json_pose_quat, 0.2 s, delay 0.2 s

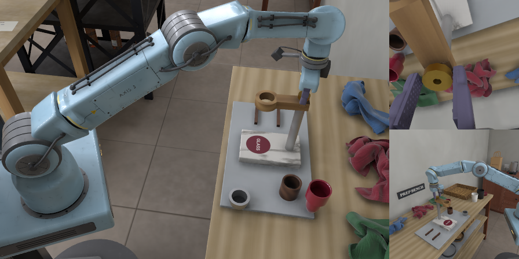R 749 13 259, 0 0 -100, 57 82 0, 38. Base. Camera 243 -598 890, 21 65 -73, 95 -31 -1
{"arm": {"position": [0.749, 0.013, 0.259], "rotation": [0.001, 0.296, 0.955, -0.002], "gripper": 0.038}, "base": [0.000, 0.000, 0.000]}

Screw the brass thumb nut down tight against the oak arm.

{"arm": {"position": [0.733, 0.015, 0.260], "rotation": [0.001, -0.146, 0.989, -0.005]}}
